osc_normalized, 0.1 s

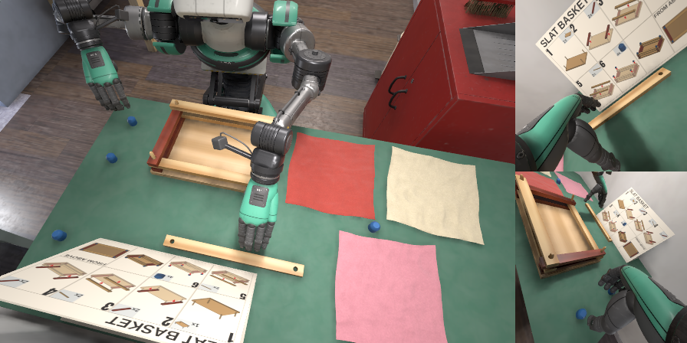R 490 -244 929, -2 0 -100, 88 47 -2, 59, tips 14 10 124, 21 84 125, 4 84 125, -13 84 122, -28 87 109. L 811 168 900, -1 0 -100, -99 14 1, 96, tips 15 12 123, 21 -106 124, 4 -106 126, -13 -107 122, -28 -102 103. Base. Camera 1012 198 1511, -48 -4 -88, -10 99 1

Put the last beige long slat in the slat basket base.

[0.000, -0.031, -0.037, -0.005, -0.001, 0.010, -0.24, 0.000, 0.000, 0.000, 0.000, 0.000, 0.000, 0.000, 0.000, 0.000, 0.000, 0.000, 0.000, 0.000, 0.000, 0.000, 0.031, -0.038, -0.040, 0.000, 0.000, 0.000, -0.99, 0.000, 0.000, 0.000, 0.000, 0.000, 0.000, 0.000, 0.000, 0.000, 0.000, 0.000, 0.000, 0.000, 0.000, 0.000, 0.000, 0.000, 0.000]
